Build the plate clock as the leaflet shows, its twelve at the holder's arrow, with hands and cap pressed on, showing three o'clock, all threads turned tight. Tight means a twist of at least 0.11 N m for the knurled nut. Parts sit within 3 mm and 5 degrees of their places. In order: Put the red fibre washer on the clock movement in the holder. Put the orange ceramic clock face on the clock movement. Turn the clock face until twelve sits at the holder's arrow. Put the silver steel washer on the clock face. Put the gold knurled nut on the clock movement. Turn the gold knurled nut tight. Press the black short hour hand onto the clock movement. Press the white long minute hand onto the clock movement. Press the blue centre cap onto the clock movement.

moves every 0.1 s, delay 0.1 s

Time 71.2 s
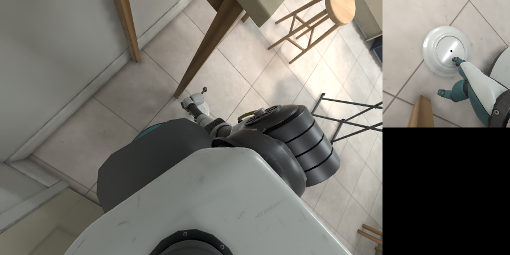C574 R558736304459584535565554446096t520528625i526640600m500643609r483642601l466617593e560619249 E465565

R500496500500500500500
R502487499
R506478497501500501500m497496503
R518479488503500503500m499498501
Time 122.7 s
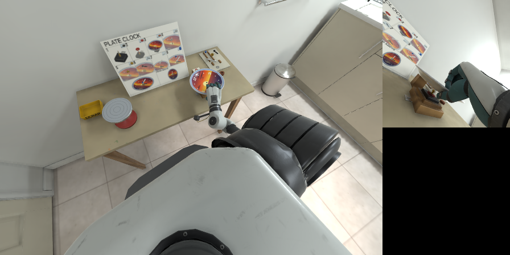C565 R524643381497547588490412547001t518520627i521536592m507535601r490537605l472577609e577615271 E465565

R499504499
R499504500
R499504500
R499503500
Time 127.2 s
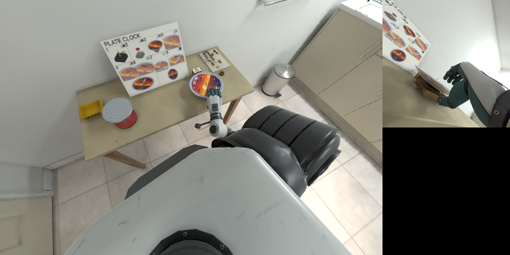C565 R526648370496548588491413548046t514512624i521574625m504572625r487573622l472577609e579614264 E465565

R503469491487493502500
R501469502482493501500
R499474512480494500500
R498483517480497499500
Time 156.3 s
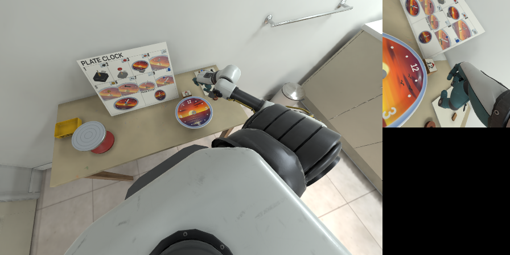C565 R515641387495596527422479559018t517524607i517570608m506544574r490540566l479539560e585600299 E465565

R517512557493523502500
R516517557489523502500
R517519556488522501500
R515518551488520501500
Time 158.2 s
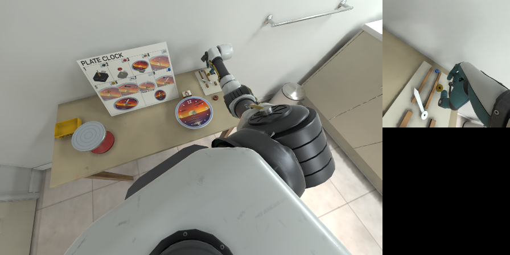C565 R530654429500600500471500596018t517524607i517570608m506544574r490540566l479539560e545601326 E465565

hold
hold
hold
R500508499
R500517499
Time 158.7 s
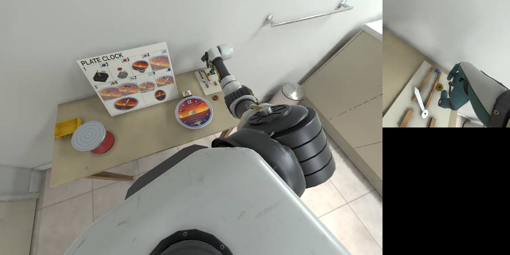C565 R530654429500600500471500596018t517524607i517570608m506544574r490540566l479539560e545601326 E465565

R500521498
R499516499
R500511499
R500506499
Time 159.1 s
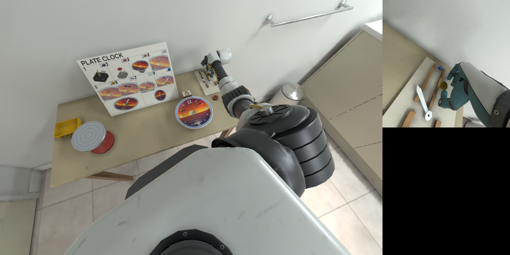C565 R530662429500600499471501596018t517524607i517570608m506544574r490540566l479539560e542601327 E465565

R500501498
hold
hold
Rt500504499i501495500
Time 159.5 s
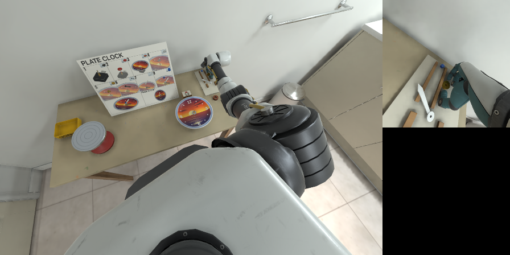C565 R530663429500600500471500596018t517524607i517570608m506544574r490540566l479539560e541601327 E465565

hold
Rt500504500i501495500
Ri500495500
Rt500502500i500495500
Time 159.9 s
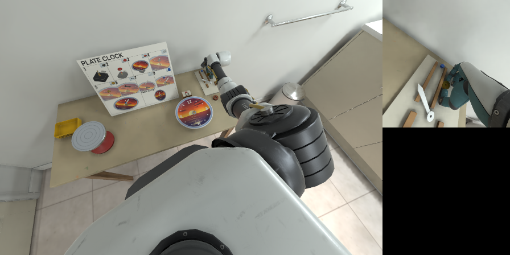C565 R530663429500600500471500596011t517528606i518565608m506544574r490540566l479539560e541601327 E465565

Rt500498500i500498500
Rt500500499i500499499r500500499
Rt500503498i501497498m500500497r500500497l500500498
Rt500506497i501495497l501500497
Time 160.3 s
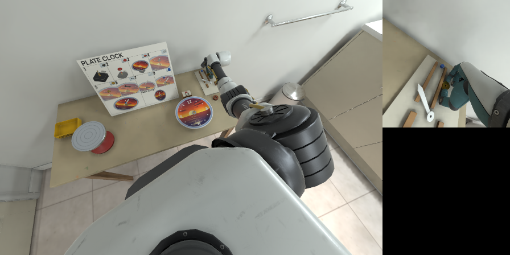C565 R530663429500600500471500596011t517527606i518563608m507544574r490540566l479539560e541601327 E465565

Rt500505498m500500497r500500497
R500497498t501505499i501493498m500500497r500500497l501501497
R500494498m500500497r500500497
R500487498m500500497r500500497l500500498
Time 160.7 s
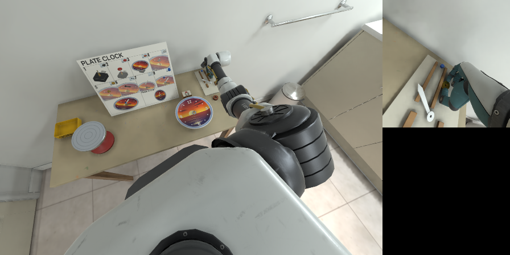C565 R530663429500600500471500596008t518530606i518563608m507544570r490540562l479539556e542601327 E465565

R500477499t500505498m500500497r500500497l500500498
R500466499
R500458498t499505497m500500497r500501497l500501498
R495459494501495499500
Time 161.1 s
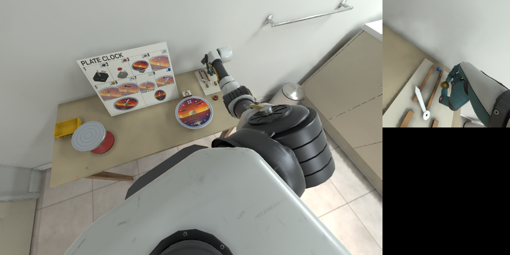C565 R530654429500600500471500596008t518529607i518562608m507544567r490540559l479540554e546601326 E465565

R489466487503487498500m500500497l500501498
R483478481504480498500
R481486478504475497500i501493496m500501498r499501499l500501499
R479491476504473497500
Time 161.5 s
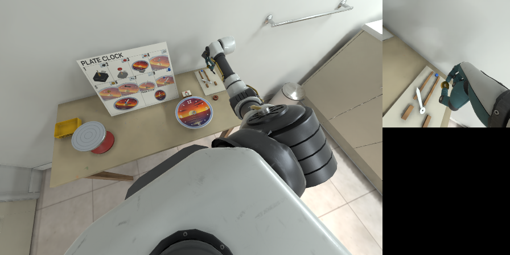C565 R526642425502600504454497589008t518530607i518562608m507544564r490541557l478541552e553602323 E465565

R478492476505473497500
R479493476505473497500r500502499
R479494476505473497500
R479493476504473497500
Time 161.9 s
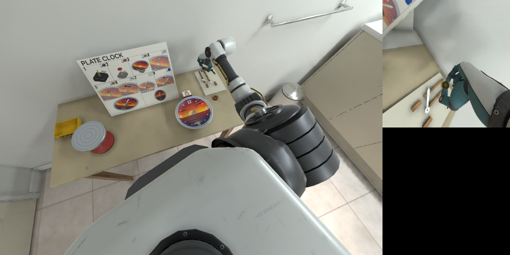C565 R517640416504599512425495565009t518530607i518562608m507545563r490542556l478541551e558604319 E465565

R478493477504473497500
R479493477505473497500
R479493477505473497500
R480493477505473497500
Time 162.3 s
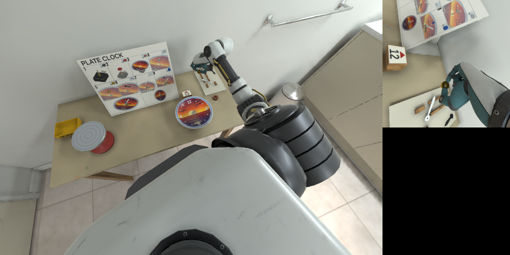C565 R509638407503598520406496533009t518530607i518562608m507545563r490543556l478542551e559604318 E465565

R479493477504473497500
R479493476504473497500
R479493477504474497500
R479493477505474497500
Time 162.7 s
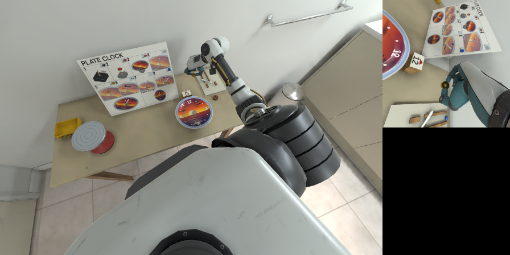C565 R501636399499596527400499497009t518530607i518562608m507545563r490543556l478542551e556605318 E465565

R479493477505473497500
R480493477504473497500
R481493479504475497500
R484494482504479497500
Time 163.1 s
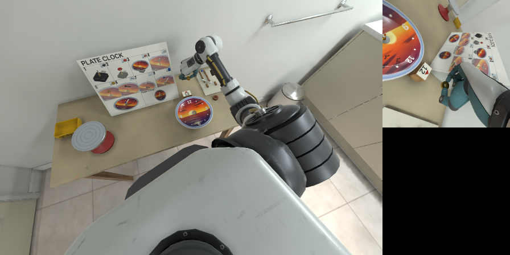C565 R493634390492595532408505461009t518530607i518562608m507545563r490543556l478542551e549607319 E465565

R488495487503485498500
R493497491501491499500
R497498495500496499500
hold
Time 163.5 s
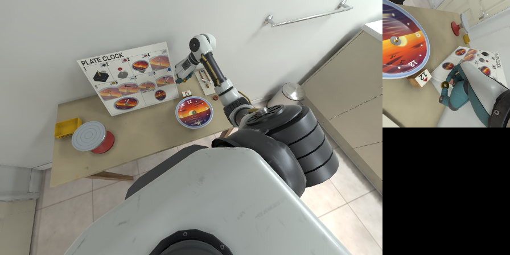C565 R488633386488594533417509445009t518530607i518562608m507545563r490543556l478542551e545608319 E465565

R500498499500500500500
hold
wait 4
R500499500
hold
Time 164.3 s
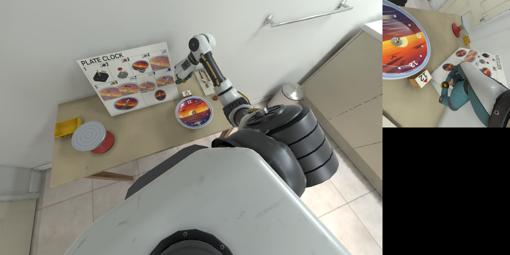C565 R488633386488594533417509444009t518530607i518562608m507545563r490543556l478542551e545608319 E465565

hold
hold
B499500500
B492500502
B479500506
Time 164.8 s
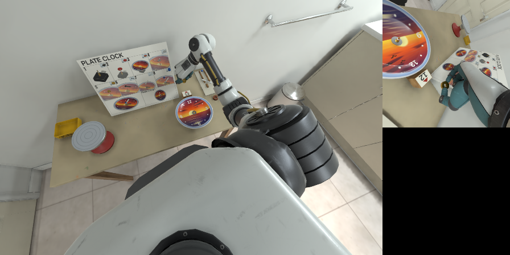C565 R488633386488594533417509444009t518530607i518562608m507545563r490543556l478542551e546608318 E465565

B464500511
B452499514
B442499517
B438499518
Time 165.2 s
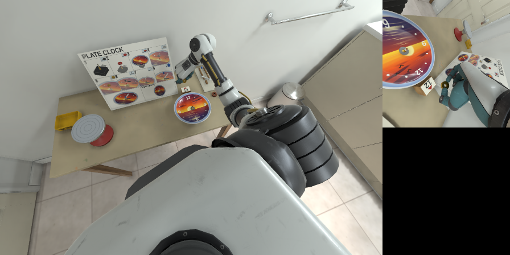C565 R489633385488594533417509444009t518530607i518562608m507545563r490543556l478542551e549608315 E465565

B437499519
B443499517
B452499514
B464500510
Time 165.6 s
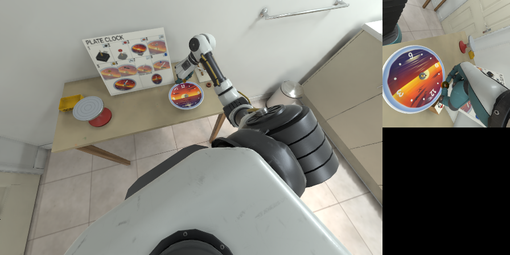C564 R488633387488594533417509444009t518530607i518562608m507545563r490543556l478542551e545608319 E465565

B479500506
hold
Rt498504497
hold
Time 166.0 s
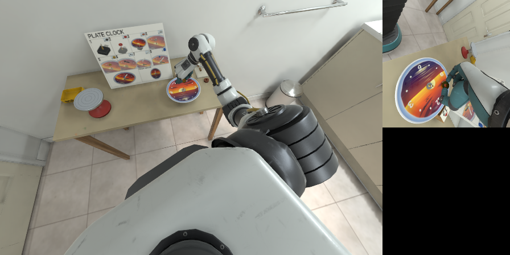C564 R488633387488594533417509444009t518530607i518562608m507545563r490543556l478542551e543608321 E465565

hold
hold
hold
hold
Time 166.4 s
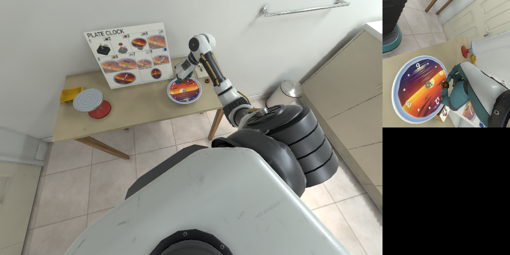C565 R488633386488594533417509444009t517530607i518562608m507545563r490543556l478542551e546608319 E465565

hold
hold
R499505501494502498500
R498512502488504496500
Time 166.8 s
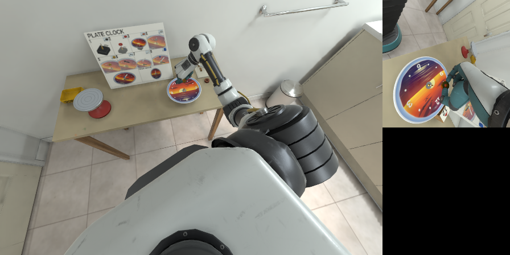C565 R488633386488594532417509444009t517530607i518562608m507545563r490543556l478542551e544608320 E465565

R497519503482505494500
R497523503479506493500
R497522502482505494500
R498517501487504496500
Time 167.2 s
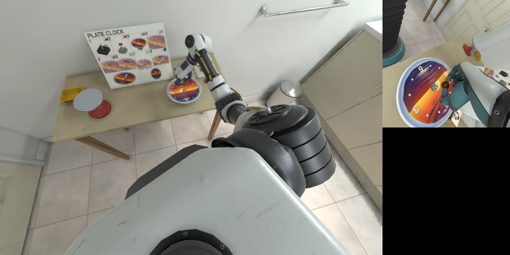C565 R488642387497600508414502449009t517530607i518562608m507545563r490543556l478542551e532604325 E465565

R499508500
R500501499498501499500
hold
hold
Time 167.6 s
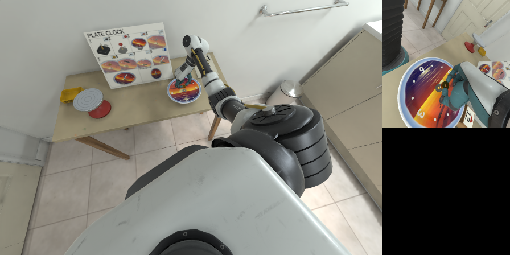C565 R488646387500600500413500451009t517530607i518562608m507545563r490543556l478542551e530602326 E465565

hold
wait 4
R500499498
R500501498
R500503499
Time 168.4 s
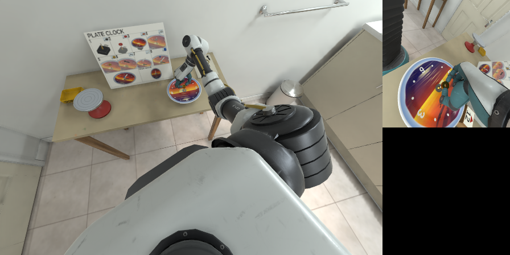C565 R488646387500600500413500451009t517530607i518562608m507545563r490543556l478542551e530602326 E465565

R500504499
R500504499
R500504498
R500504498
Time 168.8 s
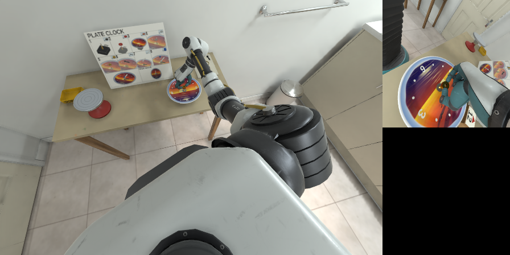C565 R488648387500600500413500451009t517530607i518562608m507545563r490543556l478542551e529602326 E465565

R500503498
R500503499
R500503499
R500504499
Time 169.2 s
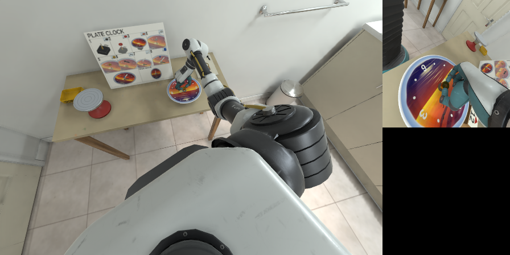C565 R488650387500600500413500451009t517530607i518562608m507545563r490543556l478542551e529603326 E465565

R500503498
R499503498
R499502498
R500501499
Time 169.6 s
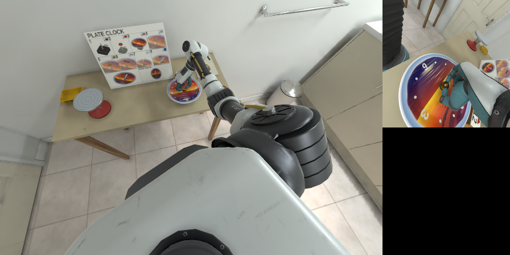C565 R488652387500600500413500451008t517530607i518562608m507545563r490543556l478542551e528603326 E465565

R500501499
hold
R500498499
hold
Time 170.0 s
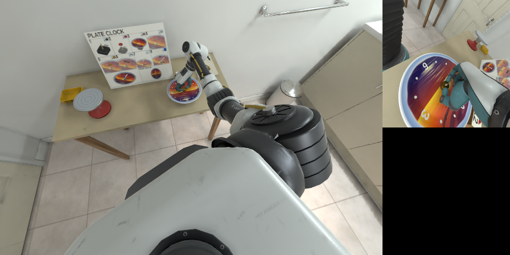C565 R488653387500600500413500451008t517530606i518563608m507545563r490543556l478542551e528603326 E465565

hold
hold
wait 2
R500498498500501500500
R500499498500507500500t500506498i502490494
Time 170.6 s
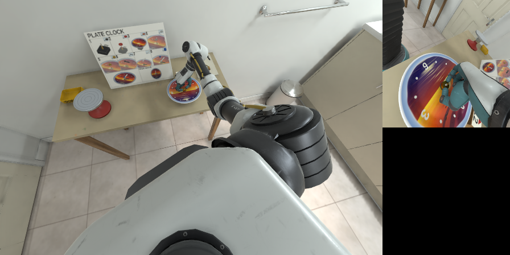C565 R488652387500600500412500452008t517530606i518563608m507545563r490543556l478542551e529603326 E465565

R500499499500516500500i502489494
R501499499500532500500
R501500499500547500500
R502500499500555501500
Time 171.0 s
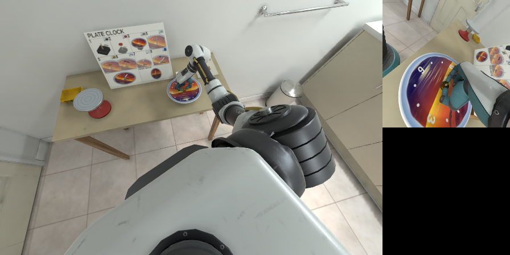C565 R488653387501600500401501488008t517530606i518563608m507545563r490543556l478542551e538609319 E465565

R502500499500558501500
R502500498500558500500
R501500498501558500500
R501500498501557500500
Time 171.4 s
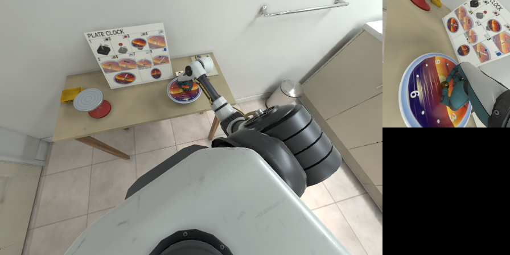C565 R489653387500600499421501562008t517530606i518563608m507545563r490543556l478542551e542619304 E465565

R501500498501557500500
R500500497500559500500
R500500497500561499500
R500500497500561499500
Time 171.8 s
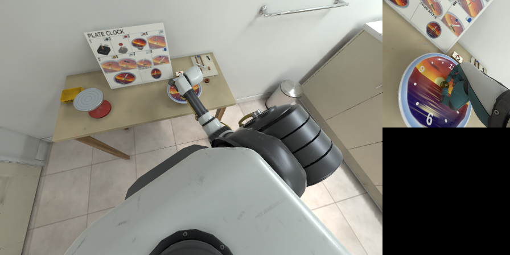C565 R490653387499600499489501599008t517530606i518563608m507545563r490543556l478542551e526624293 E465565

R500500497500560499500
R499500497500560499500
R499500497500561499500
R498500497500561499500
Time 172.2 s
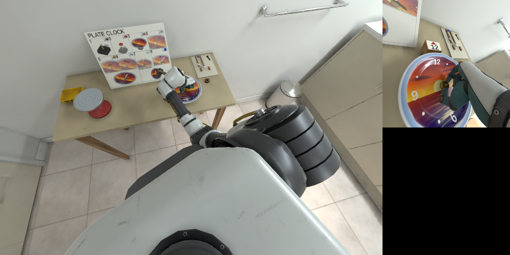C565 R490653387499600500565501576008t517530606i518563608m507545563r490543556l478542551e509619296 E465565

R498500497500561499500
R498500497499557499500
R498499497499551499500
R499499497499536499500
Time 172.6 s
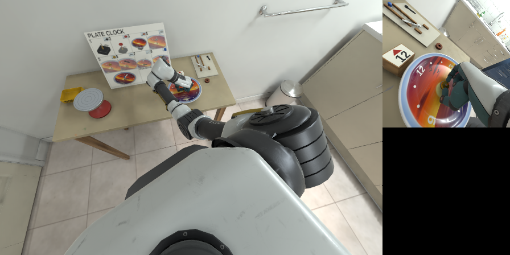C565 R489653386499600500600501510008t517530606i518563608m507545563r490543556l478542551e498607310 E465565

R499499498499519499500
hold
hold
R500499498500499500500t501506498
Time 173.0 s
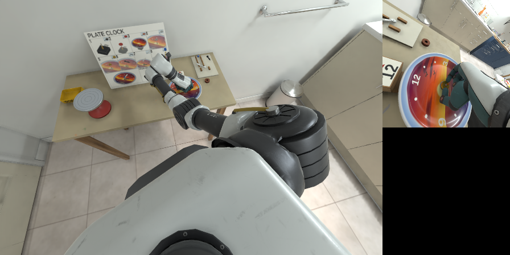C565 R489653386500600500600500493008t517530606i518563608m507545563r490543556l478542551e496602314 E465565

R500499498500496500500t500503499i501495497
R500500499500492500500t500499500i500501500
R500500499500484500500t499497500i499503500
R500500499500476500500t499495501i499505500
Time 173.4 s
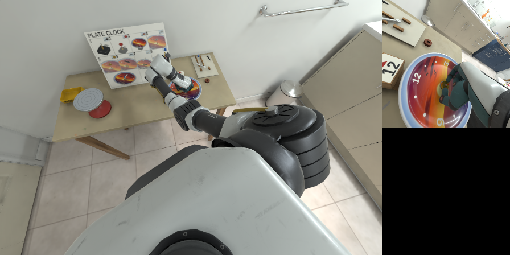C565 R489653386499600500600501504010t517529606i518564608m507545563r490543556l478542551e498605312 E465565

R500499499501463500500
R501498500501451500500t500498500i500503500m500499503r500499502l500499502
R502498499501444500500m500499506r500497503l500499504
R502498500501442500500r500499505l500499503
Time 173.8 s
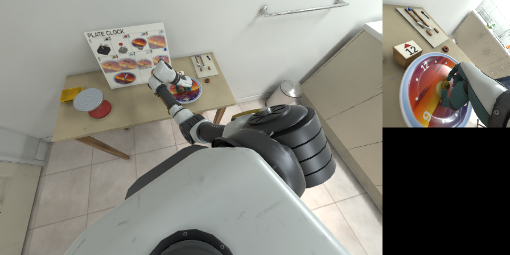C565 R490653386499600499580501560015t517526607i517568608m507544565r490542558l478541553e505616299 E465565

R501498500501443500500m500500506r500499503l501499505
R500498501501443500500m500500506r500500502
R499498500500442500500i500500499r500499505l501499504
R499498500500442500500
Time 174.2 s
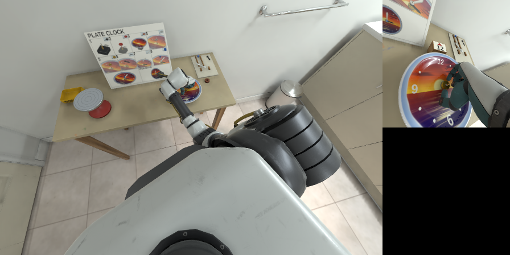C565 R490653387500600500514500599015t517526606i517568608m507543573r490541562l479539558e520623292 E465565

R499498500500442500500r500500504
R499499501500443500500r500500502l500500501
R499499500500443501500
R498499500500442501500m500500501
